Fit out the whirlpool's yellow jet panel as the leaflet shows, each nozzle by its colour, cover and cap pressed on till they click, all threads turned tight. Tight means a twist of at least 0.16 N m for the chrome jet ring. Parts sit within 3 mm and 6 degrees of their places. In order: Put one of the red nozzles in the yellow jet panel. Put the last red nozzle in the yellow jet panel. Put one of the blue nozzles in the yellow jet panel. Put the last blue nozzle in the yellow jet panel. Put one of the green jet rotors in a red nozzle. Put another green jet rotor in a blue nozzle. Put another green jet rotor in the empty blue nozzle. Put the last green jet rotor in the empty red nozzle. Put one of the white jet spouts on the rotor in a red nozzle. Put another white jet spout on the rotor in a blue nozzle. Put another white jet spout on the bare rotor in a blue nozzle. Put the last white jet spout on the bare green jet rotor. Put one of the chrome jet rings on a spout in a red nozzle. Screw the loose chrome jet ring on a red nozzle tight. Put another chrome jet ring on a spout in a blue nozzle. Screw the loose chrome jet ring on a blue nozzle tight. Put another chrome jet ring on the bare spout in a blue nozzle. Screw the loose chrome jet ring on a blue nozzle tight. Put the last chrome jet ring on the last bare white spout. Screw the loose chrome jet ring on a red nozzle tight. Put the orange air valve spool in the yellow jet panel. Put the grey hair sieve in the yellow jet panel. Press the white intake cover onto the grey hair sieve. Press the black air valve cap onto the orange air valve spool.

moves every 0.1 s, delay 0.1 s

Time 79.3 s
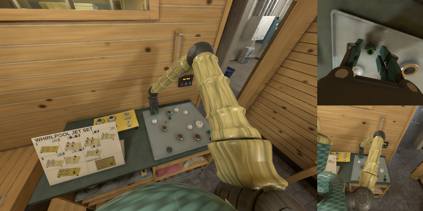C540 R488677437500600500596500528043e546532376 E478540

R500499500500500500466
hold
hold
hold
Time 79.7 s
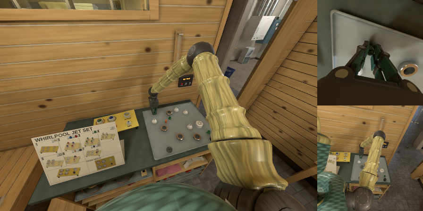C540 R488677437500600500596500528016e546532376 E478540

hold
R499494499
R499486499
R499474499
R497464498
